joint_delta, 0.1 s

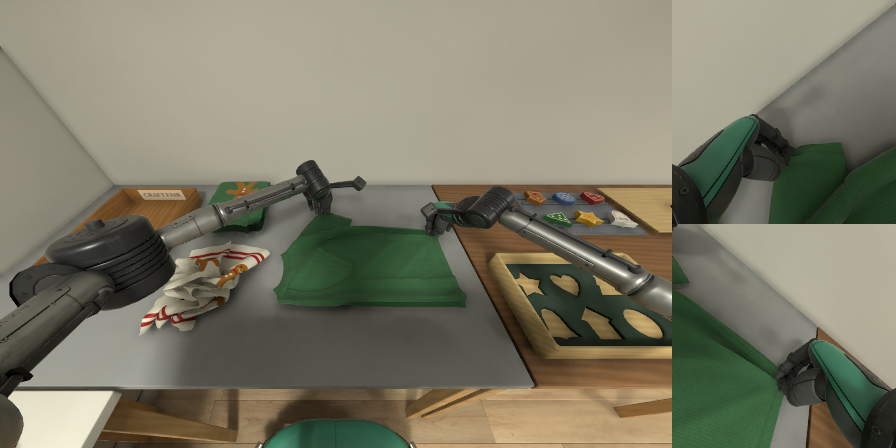R joints 52 58 -54 101 41 -58 44, 580 -270 22, 4 0 -100, 100 -1 4, 0, tips 15 47 121, 22 54 125, 4 55 124, -12 51 122, -28 53 109. L joints 78 17 -80 67 38 -62 59, 669 31 22, 3 -1 -100, -100 0 -3, 0, tips 15 -49 120, 21 -53 124, 4 -54 123, -12 -52 122, -28 -53 109. Torso joints 227. Base. Head 0 36. Camera 151 0 480, 71 0 -70, 0 -100 0

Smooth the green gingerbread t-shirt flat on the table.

R505507506511509489498500t502509496i498492496m500496499r500501500l500500500 L509504508499512493486500t502492496i498506498m500502499r500500500l500499500
